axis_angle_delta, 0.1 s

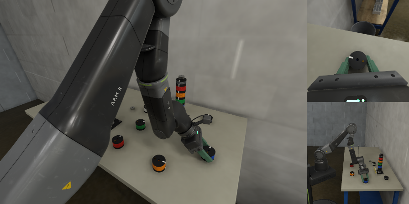R 327 -432 23, -22 -60 -77, -94 34 0, 49. Camera -37 -194 481, 87 -8 -49, -11 -99 -4

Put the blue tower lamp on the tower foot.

position: 0.0 0.0 0.5; gripper: 3.9
